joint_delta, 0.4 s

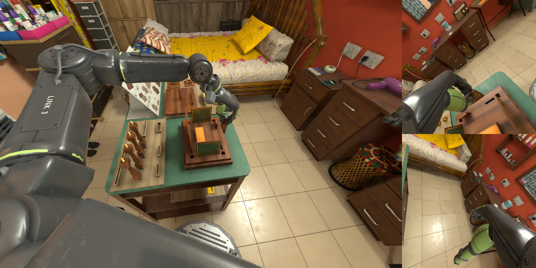R joints 101 73 -66 124 -102 101 -119, 410 -322 1117, 0 0 -100, 96 -26 -1, 96, tips 15 -12 123, 21 106 124, 4 106 125, -13 107 122, -28 104 102. L joints 102 37 -102 98 103 -50 -7, 489 56 970, -3 5 -100, -41 91 6, 1, tips 16 -42 124, 22 -58 125, 4 -58 125, -10 -40 67, -21 -39 60. Torso joints 389. Base. Head 18 50. Camera 96 22 1353, 61 20 -77, 31 -95 0

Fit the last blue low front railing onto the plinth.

R501499501499501501499500 L437493458496440578504499t500487495i499506498m500505498r499500499l500500500 T499 B500500500
